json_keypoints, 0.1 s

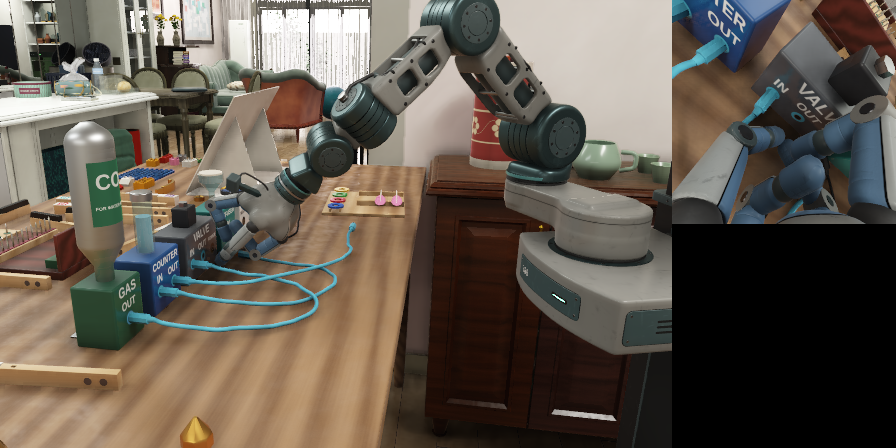R 661 -142 36, 65 -23 -72, -32 -95 0, 0, tips 0 -12 159, 21 0 125, 0 4 154, 23 0 99. Base. Camera 616 820 380, -14 -95 -29, -99 15 0
{"arm": {"points": [582.8, -114.7, 122.9, 664.5, -132.3, 36.2, 658.0, -151.2, 36.2], "thumb": [0.0, -12.1, 158.5], "index": [21.0, 0.0, 124.5], "middle": [0.0, 3.7, 154.4], "ring": [23.4, 0.0, 98.5]}, "base": [0.0, 0.0, 0.000]}

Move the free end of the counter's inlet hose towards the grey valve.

{"arm": {"points": [582.9, -114.4, 123.0, 665.9, -128.0, 36.2, 656.6, -155.0, 36.3], "thumb": [0.0, -17.9, 157.6], "index": [21.2, 0.0, 124.8], "middle": [0.0, 9.5, 155.4], "ring": [23.7, 0.0, 97.9]}}
